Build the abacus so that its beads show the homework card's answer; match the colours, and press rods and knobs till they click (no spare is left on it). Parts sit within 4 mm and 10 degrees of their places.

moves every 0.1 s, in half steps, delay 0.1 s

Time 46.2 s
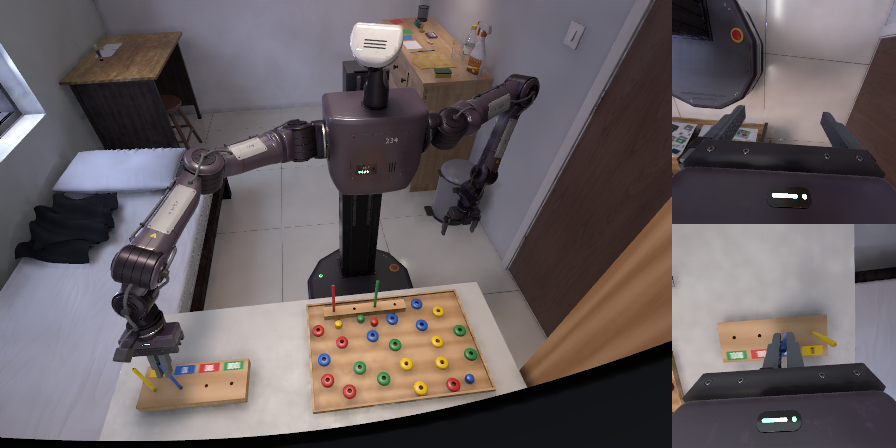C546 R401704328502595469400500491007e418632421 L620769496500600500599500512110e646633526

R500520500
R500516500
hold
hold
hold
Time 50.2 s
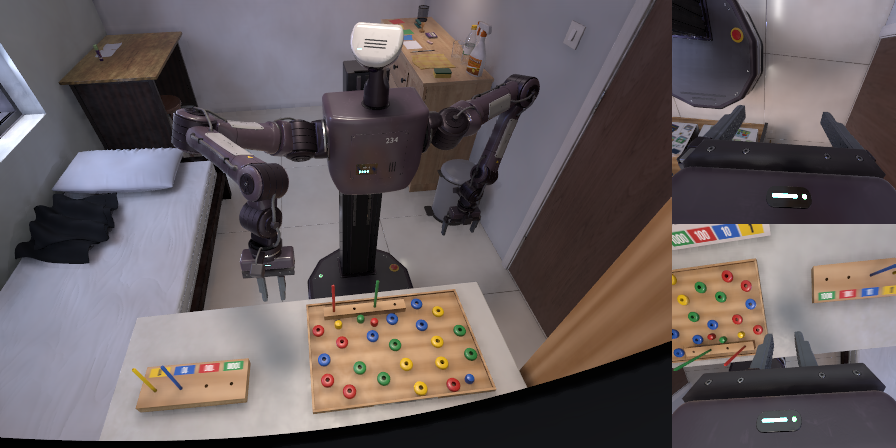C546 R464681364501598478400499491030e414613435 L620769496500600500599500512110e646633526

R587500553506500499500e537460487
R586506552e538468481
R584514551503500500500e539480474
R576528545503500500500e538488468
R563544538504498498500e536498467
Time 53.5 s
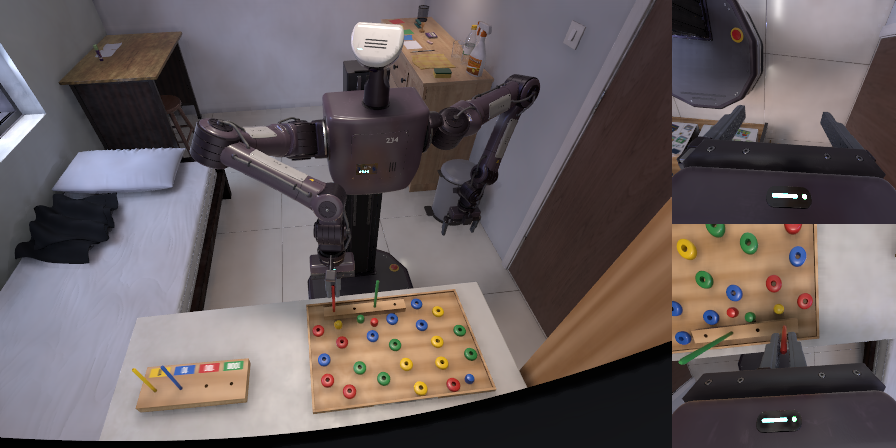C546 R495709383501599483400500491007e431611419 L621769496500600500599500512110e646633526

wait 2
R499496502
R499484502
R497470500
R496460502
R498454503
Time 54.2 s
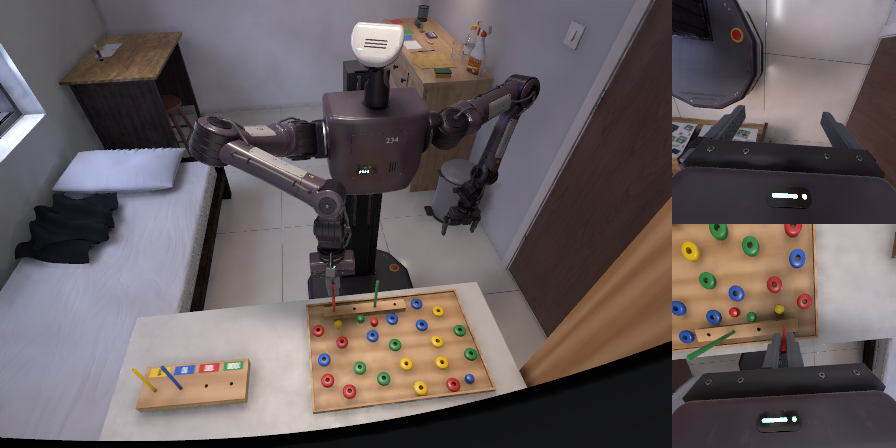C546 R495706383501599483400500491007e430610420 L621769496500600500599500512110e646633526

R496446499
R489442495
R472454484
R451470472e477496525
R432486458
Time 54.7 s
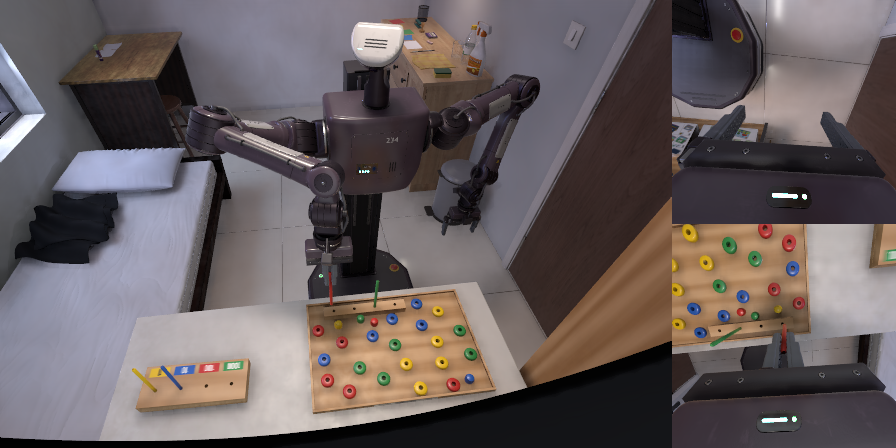C546 R491691380501599483400500491007e426606427 L621770497500600500599500513110e646633526

R419496451
R411500448
R410500447
R414502448e482512512
R414502448e490508507
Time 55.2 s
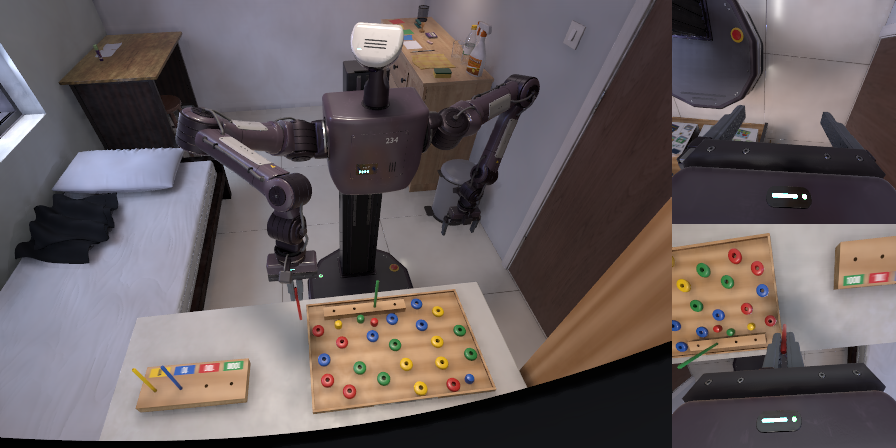C546 R469691366502599483400500491007e418611431 L620769496500600500599500512110e646633526

R413500447e493508503
R413500447e497508498
R413500447
R414500448e503516485
R414500448
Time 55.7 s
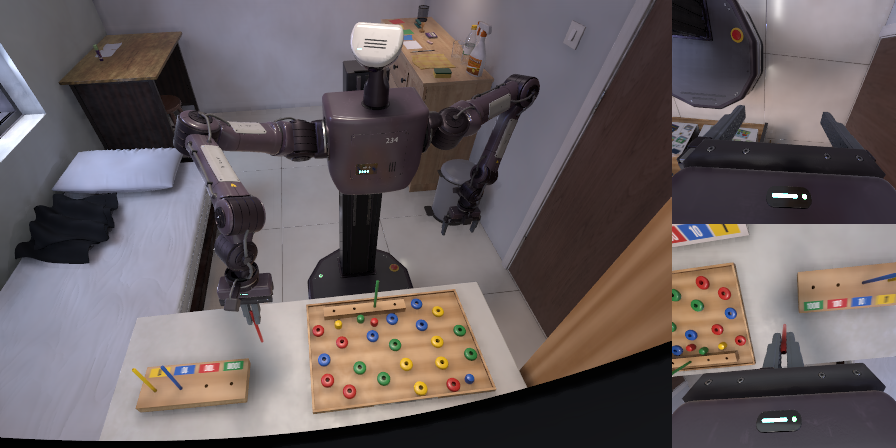C546 R445691350502599483400500491007e417614430 L620769496500600500599500513110e646633526

R413500447
R413500447
R416502449e529522457
R432508458e529524459
R448518470
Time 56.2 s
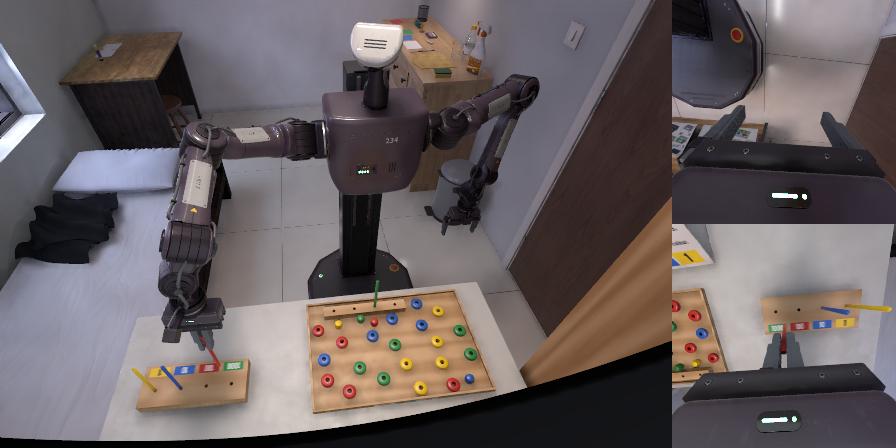C546 R422692335502599483400500491007e424618421 L620769496500600500599500512110e646633526

R470518483
R491516496
R499512502
R500508503e497514498
R500508503
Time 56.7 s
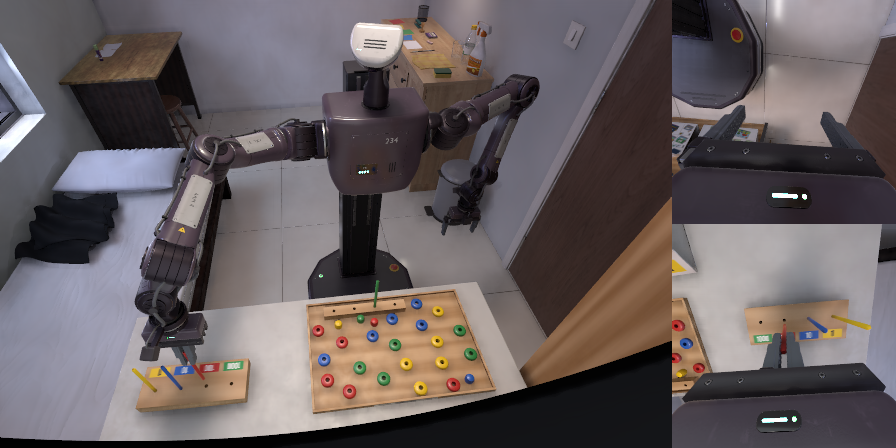C546 R416697332501599483400500491007e425622418 L620769496500600500599500512110e646633526

R500508503
R502504501
R500500503
hold
hold
hold
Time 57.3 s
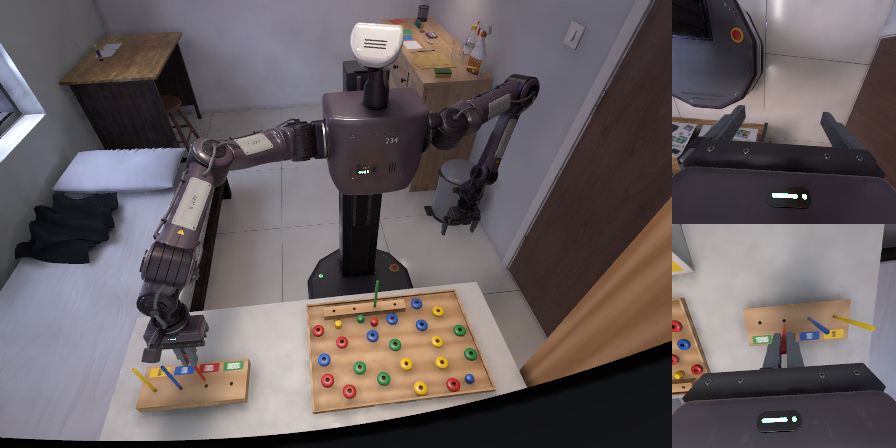C546 R416698332501599483400500491007e425623418 L620769496500600500599500512110e646633526

hold
hold
R502498504
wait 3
R502508494
R501516488
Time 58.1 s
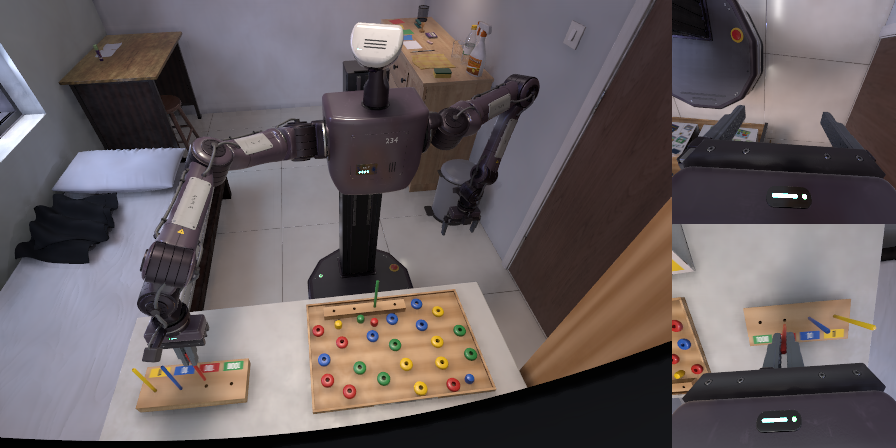C546 R416699332501599483400500491007e425623417 L620769497500600500599500512110e646633526

R501520491
R500516497
R500514500
R499510502
R500506503
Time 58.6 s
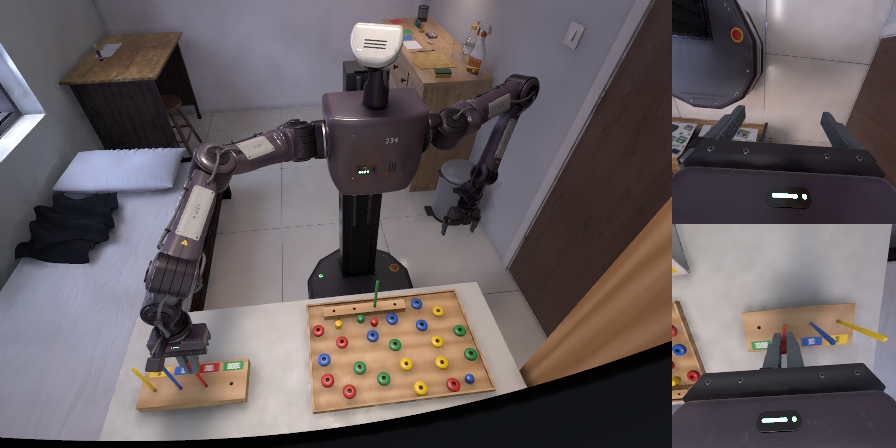C546 R416704330501599483400500491007e427626415 L620769496500600500599500512110e646633526

hold
hold
hold
R500508503
R500520503
R499522502e498520496
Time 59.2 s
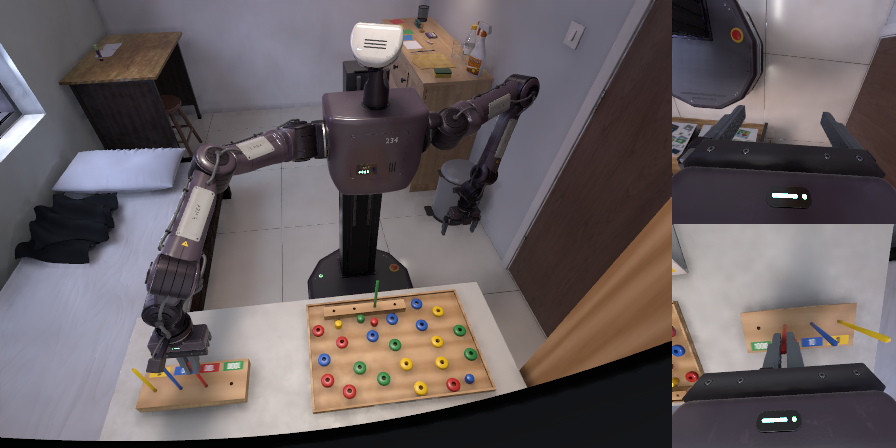C546 R417706330501599483400500491007e426627416 L620769497500600500599500512110e646633526

R500516500e498522496
Re501514496
R500508500
hold
hold
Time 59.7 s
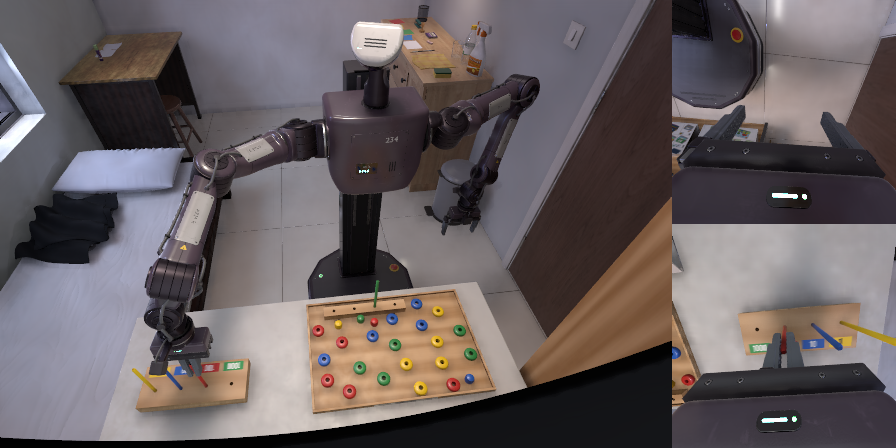C546 R416707330501599483400500491007e426629415 L620769497500600500599500513110e646633526

R499504502
R499500502
R500496503
R500494503
hold
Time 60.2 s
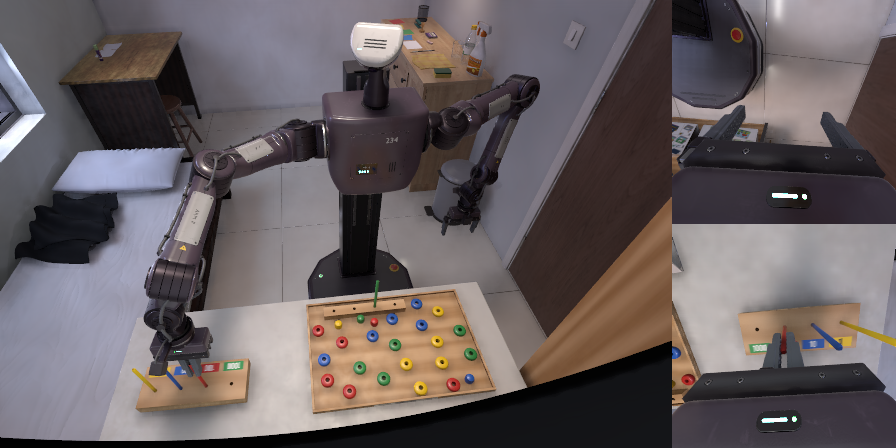C546 R416707330501599483400500491007e426629415 L620769496500600500599500512110e646633526

hold
R502492501500500500523
hold
hold
hold
hold
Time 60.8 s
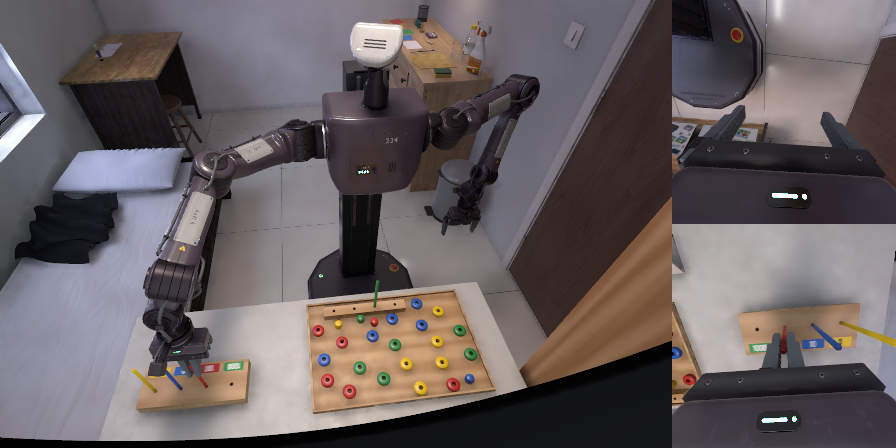C546 R417707330502599483400500491015e426629415 L620769496500600500599500513110e646633526

R499502504500500500500
R500486503
R500454503
R508426506
R518414513
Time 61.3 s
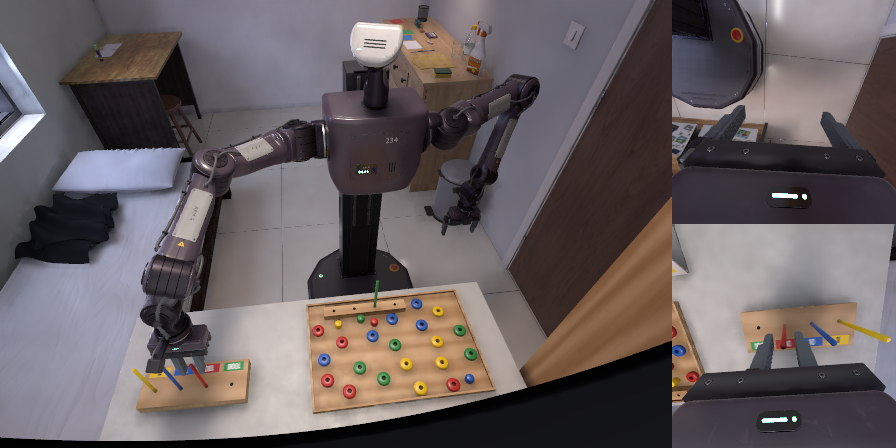C546 R417700330502599483400500491030e427625416 L620769496500600500599500512110e646633526

R538418523
R560434533
R577454541e480470535
R584472544e484472533
R589484547e488480523
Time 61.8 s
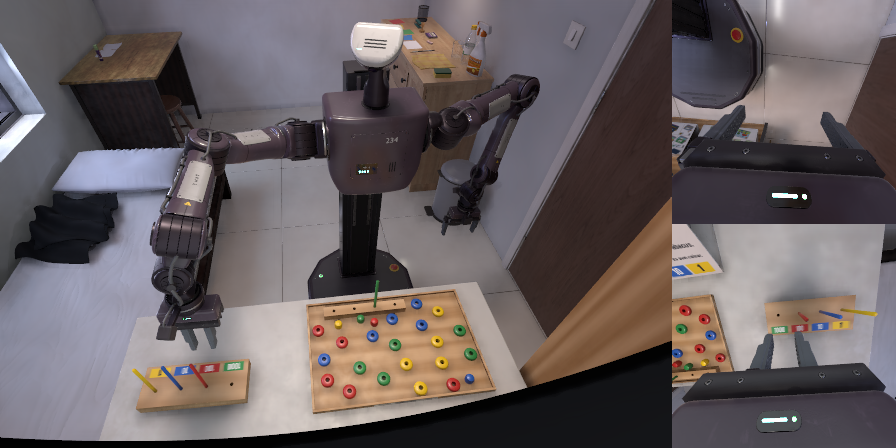C546 R432683338501598482400500491030e422616424 L620769497500600500599500513110e646633526

R591494548e490486520
R591498548e498480516
R591498548e503482510
R592498547e506486502
R589498547e514476501
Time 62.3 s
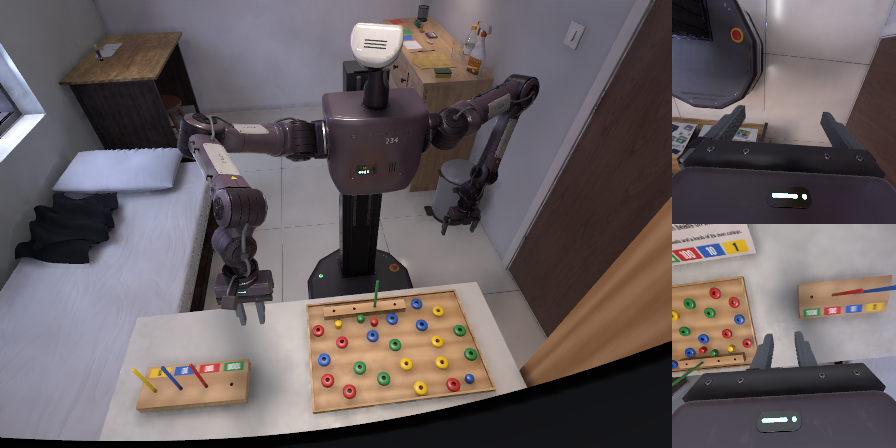C546 R454681349501598483400500491030e421612428 L620769496500600500599500512110e646633526

R589498547e521474498
R591498548e523482492
R591498548e527484487
R591498548e534470490
R589498547e540468489
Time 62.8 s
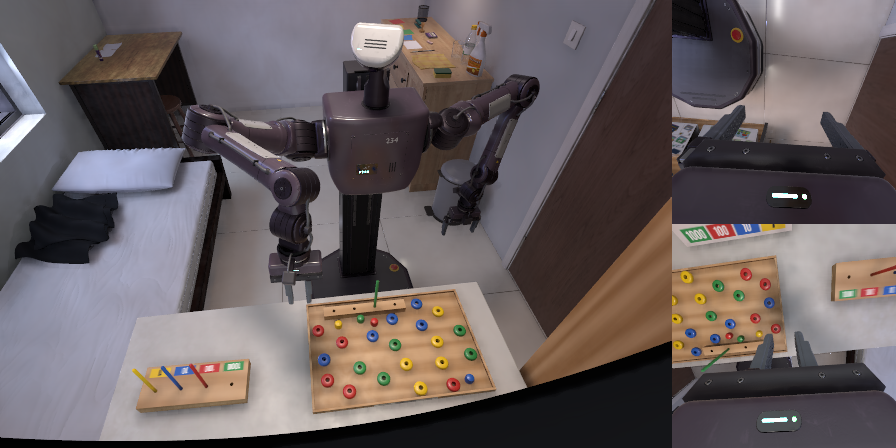C546 R479681362501598483400500492030e426606426 L621769497500600500599500512110e646633526

R589498547e543478484
R589500547e547484480
R589500547e551486478
R588506546e554488477
R588514546e558492475
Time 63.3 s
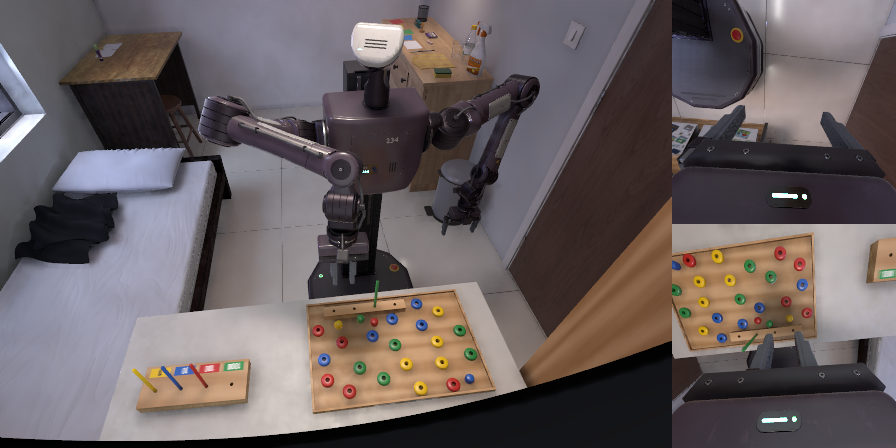C546 R507681376501598483400500491030e442599421 L621769496500600500599500512110e646633526

R580526543e558500471
R566542535498500499500e554508470
R544550524e542516473
R519548514e522518479
R505534506
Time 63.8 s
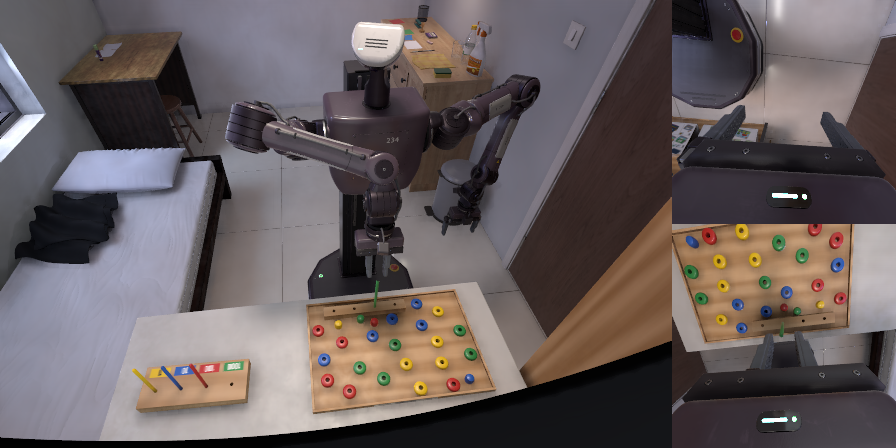C546 R525690385501598482400500492030e454600415 L621770496500600500599500513110e646633526

hold
hold
hold
hold
R496500502
R494500501
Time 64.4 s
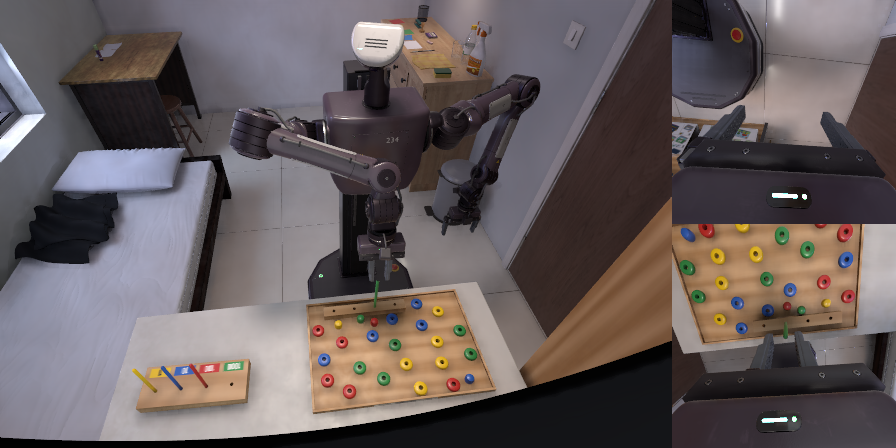C546 R526694386502598482400500492030e455602413 L621769497500600500599500513110e646633526

hold
hold
hold
R497520500
R494542501502498501500
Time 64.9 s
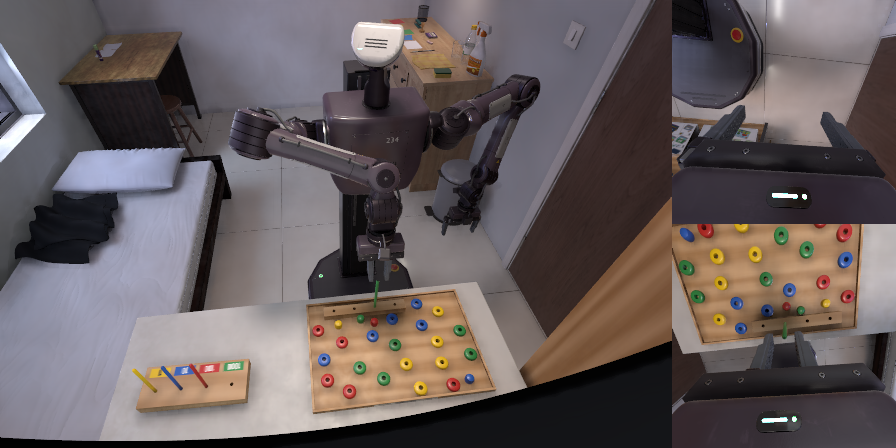C546 R525696386502598482400500492030e455603412 L621769497500600500599500512110e646633526

R494552501
R497550500
R499540502
R499526502
R498512503
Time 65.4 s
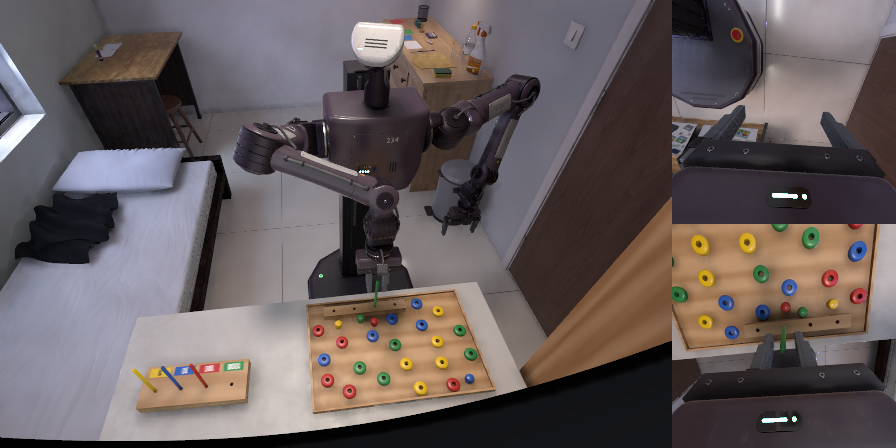C546 R525708386501599483400500491030e457609408 L621769496500600500599500512110e646633526

hold
hold
hold
R499498502500500500470
hold
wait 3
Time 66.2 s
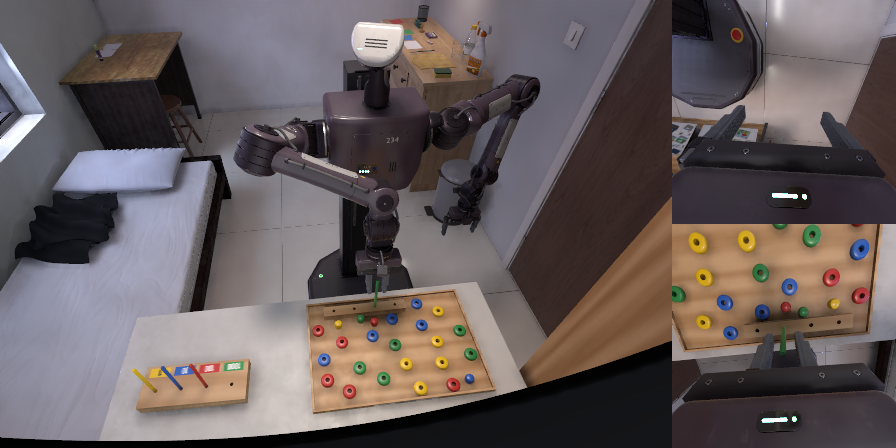C546 R525709386501599483400500491028e458609408 L621769497500600500599500513110e646633526

hold
hold
hold
R497492500
R497478500
R497462500
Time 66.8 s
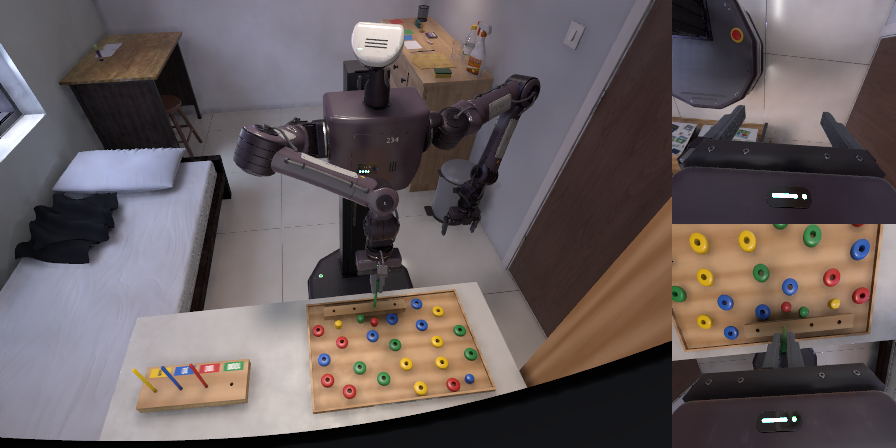C546 R525708386501599483400500491007e457609408 L621769496500600500599500513110e646633526

R496454502e495476516
R494448501500500500500e493472520
R493442500e488474521
R480448490e479480519
R459462478e466488520
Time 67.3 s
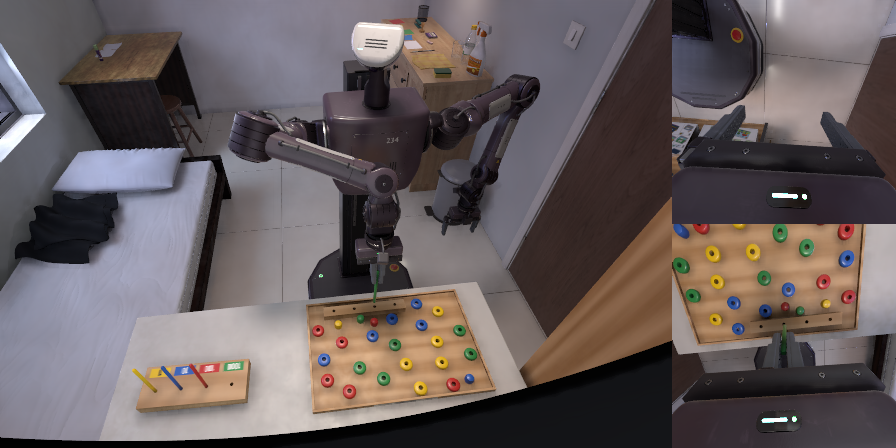C546 R524694385502599483400500490007e453602414 L621769497500600500599500512110e646633526

R437478467
R419492459
R411500453
R409500452
R408500453e452512522
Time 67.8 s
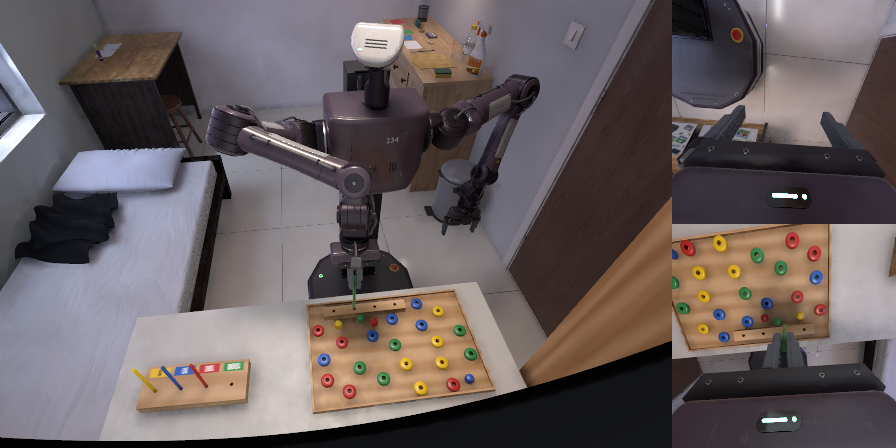C546 R504690374502599483400500491007e437604419 L620769496500600500599500512110e646633526

R408500453e456510523
R409500452e462512519
R408500450e467514515
R409502452500502500500e472514514
R409502452e477512511
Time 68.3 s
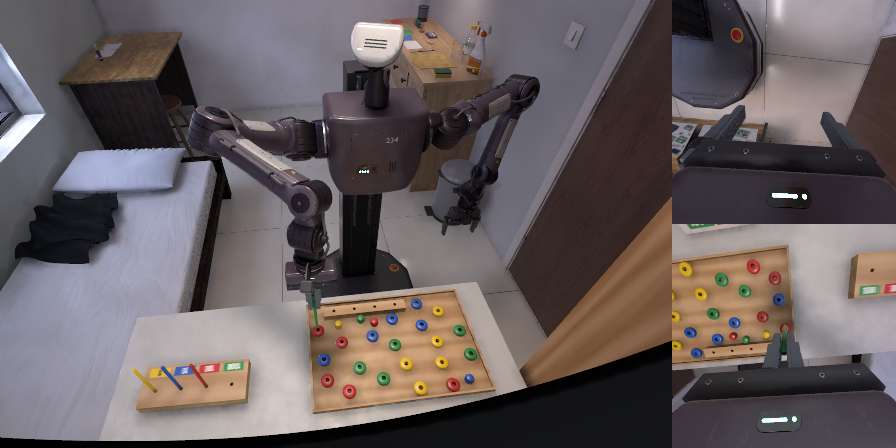C546 R479691360502599483400500491007e427608425 L621769496500600500599500513110e646633526

R409500452e483512507
R409500452e484518501
R408500453e488524496
R409500452
R411500453
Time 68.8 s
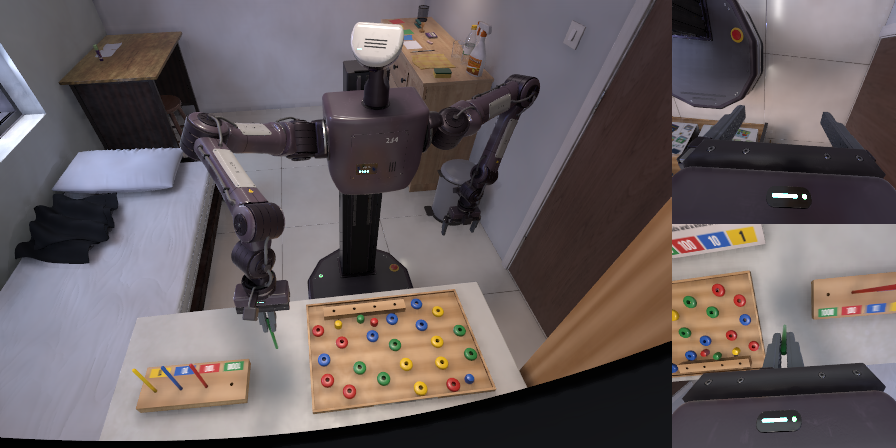C546 R457691347502599484400501491007e423612425 L621769496500600500599500513110e646633526

R412500451497500500500e506520482
R417504457e508522479
R431514465
R458518477
R481518492
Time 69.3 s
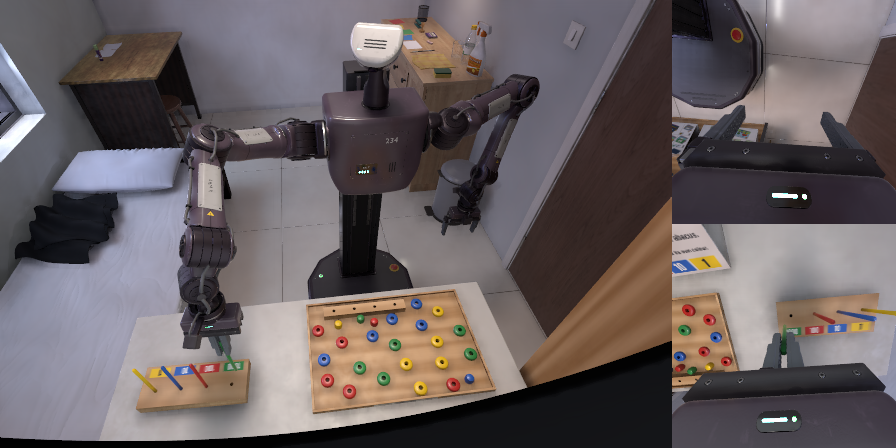C546 R433694334502599483400501491007e426617420 L620769496500600500599500512110e646633526

R494514501e497516493
R500510503e496518495
R500508503e499512494
R499508502
R499506502
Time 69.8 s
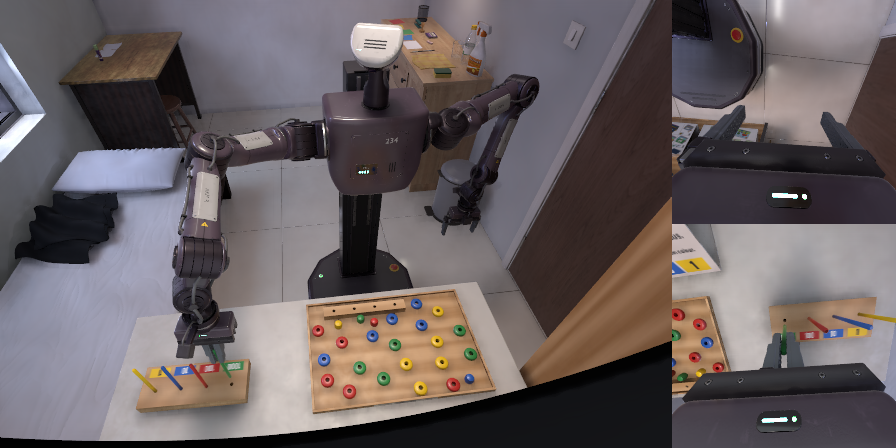C546 R432697333502599483400501491007e425620419 L620769497500600500599500512110e646633526

hold
hold
R500498503
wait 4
R503498502
hold
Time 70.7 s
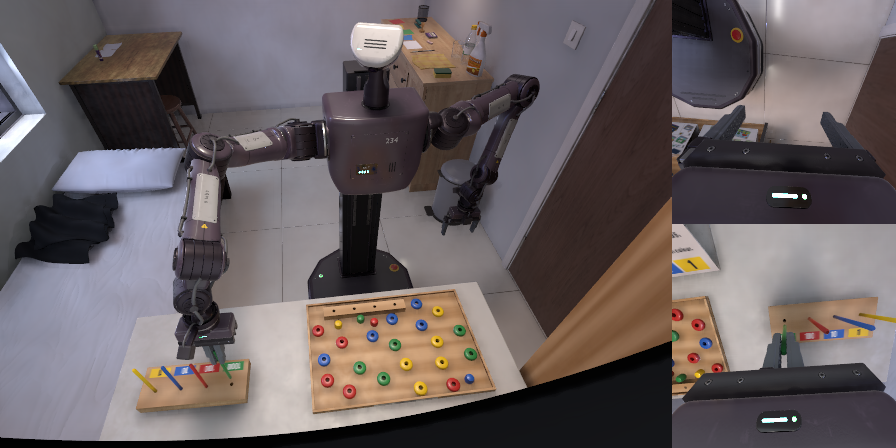C546 R432698333502598483400501491007e425621419 L620769496500600500599500512110e646633526

hold
hold
R499508494
R499518487
R501520488
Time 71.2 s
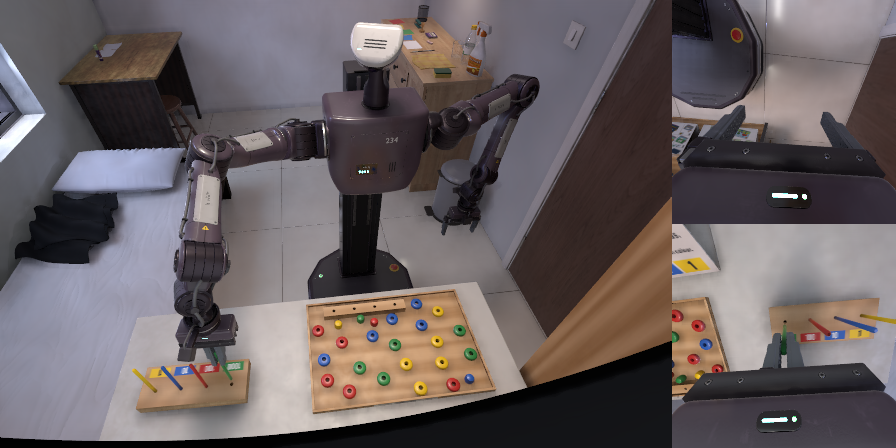C546 R432699332502599483400501491007e425621418 L620769497500600500599500513110e646633526

R502518494
R498514499
R498512503
hold
hold
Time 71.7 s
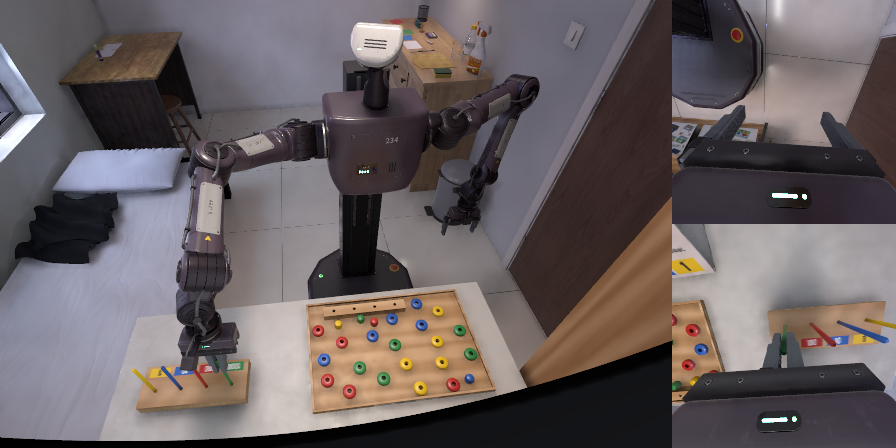C546 R432704331502599483400501491007e426623416 L620769496500600500599500512110e646633526

hold
R500508503
R500520503
R500522500e500520493
R500518500e500520493
hold
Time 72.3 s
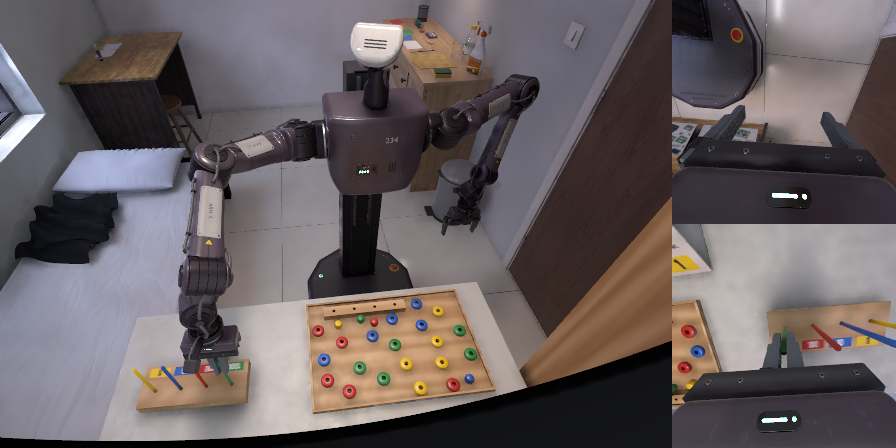C546 R432707331502599483400500492007e426626416 L620769497500600500599500512110e646633526

hold
hold
R499508502
R499502502
R500498503
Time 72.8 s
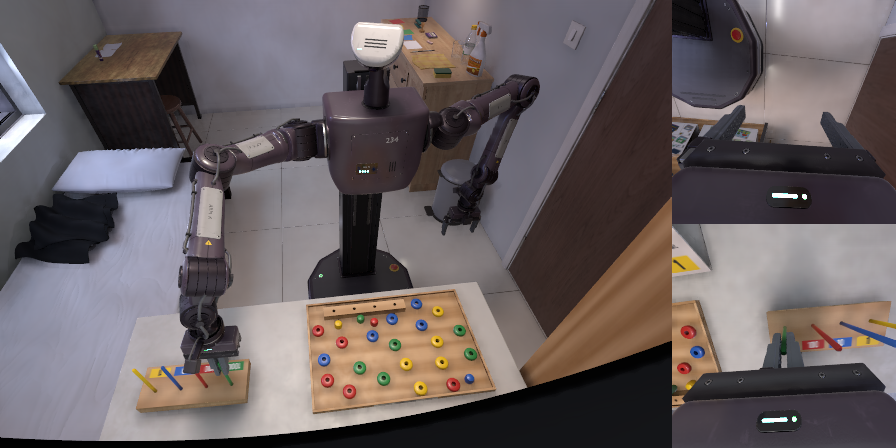C546 R432707331502598483400500492007e426626416 L621770497500600500599500512110e646634526

R499494504
hold
hold
hold
R500494503500500500537
hold
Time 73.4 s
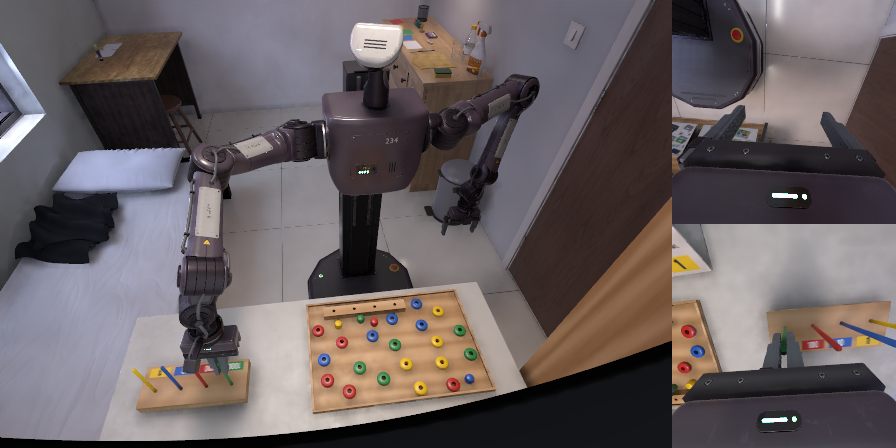C546 R432707331502598483400500491007e425626416 L620769496500600500599500512110e646633526

hold
hold
R500500503
hold
R502484504
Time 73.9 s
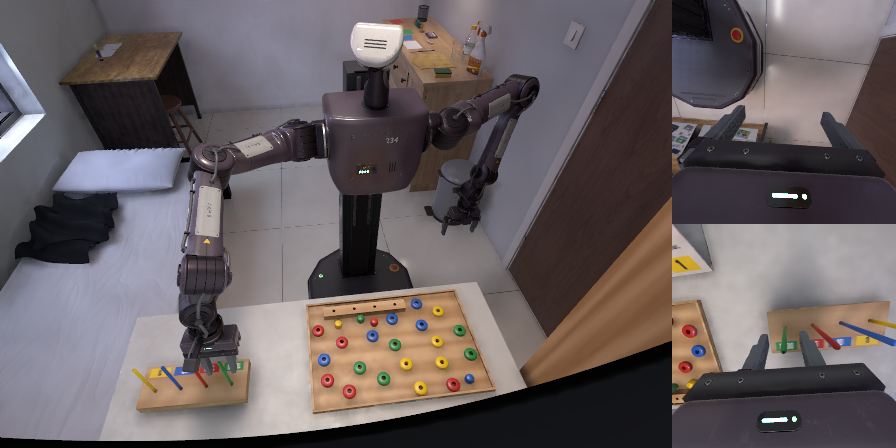C546 R432707331502598483400500491044e425626416 L620769496500600500599500513110e646633526

R505454504
R519432504498500499500
R540424507496500499500
R562436510493500500500
R581458514490498500500
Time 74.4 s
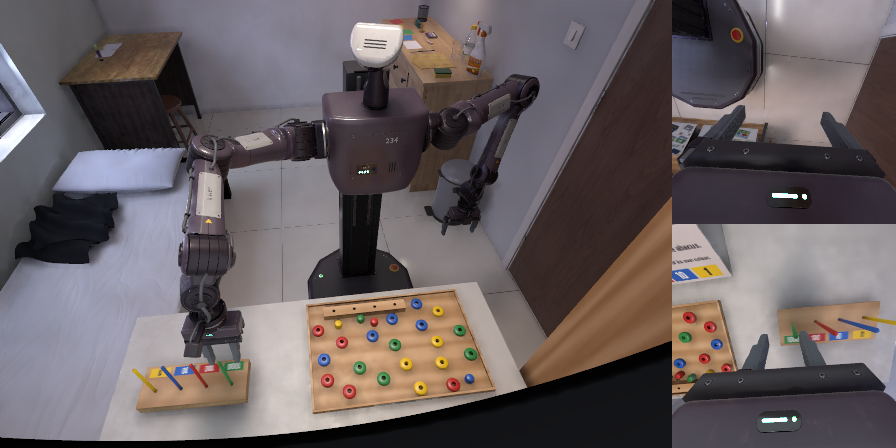C546 R441691332502598479400501491044e425619419 L620769497500600500599500513110e646633526

R593484515488498499500
R597504513487500498500
R598518514488500499500
R598526514488498499500e511504488
R595532515488498499500e516502485
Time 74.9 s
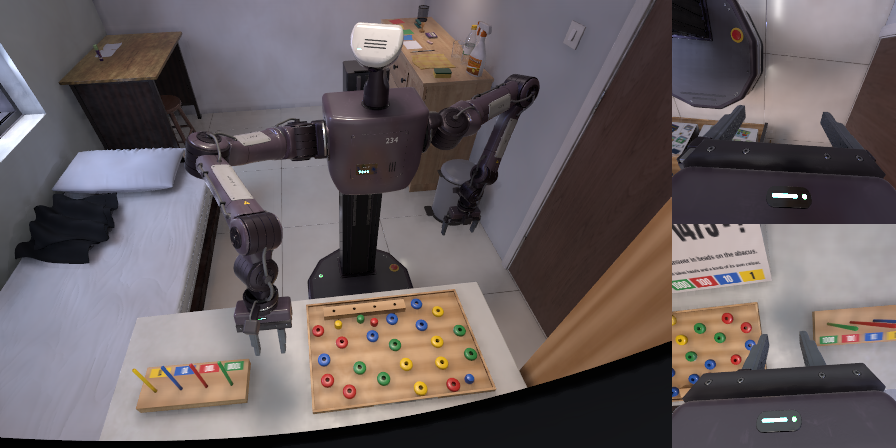C546 R465691335503595470400500490044e424620420 L620769496500600500599500513110e646633526

R593534515487500498500e521504481
R593536515488500496500
R591536514490498497500
R591538514488498499500
R589544513488498499500
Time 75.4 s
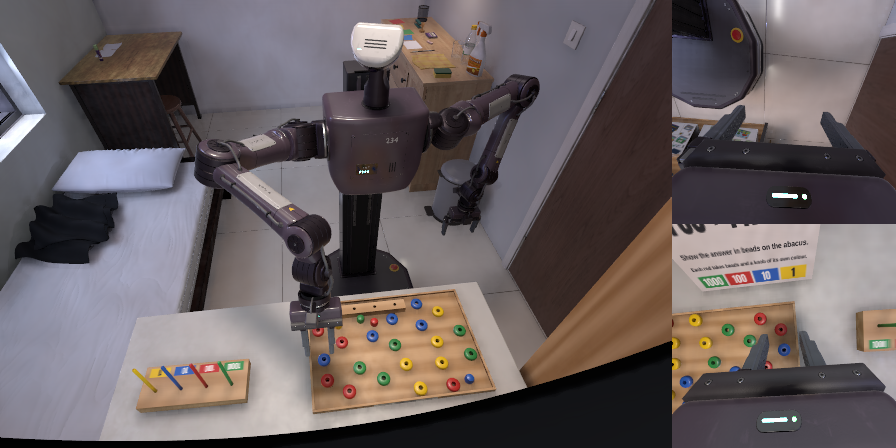C546 R493703339504591458401500489044e433622412 L621769496500600500599500512110e646633526

R584550514488498499500
R577560513490498497500
R559566511491500499500
R537568507e539530477
R518558503e526526484
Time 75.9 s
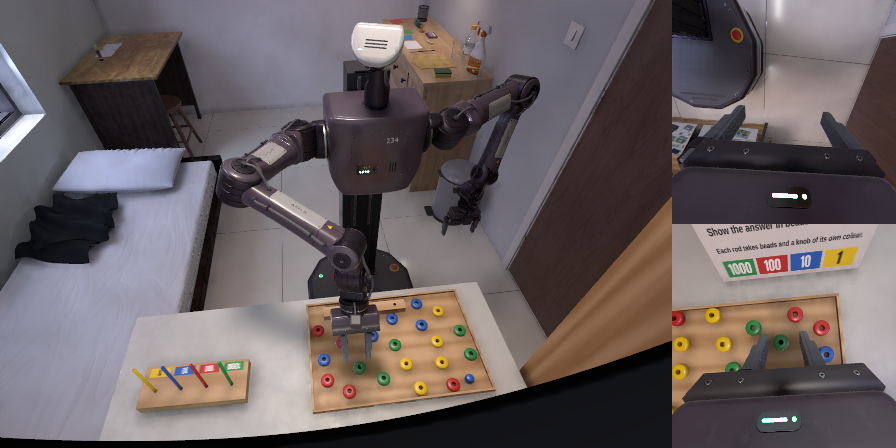C546 R511718342505587451401500489044e444628405 L621769496500600500599500512110e646633526

R503540502498498499500e510518493
R499524502
hold
hold
hold
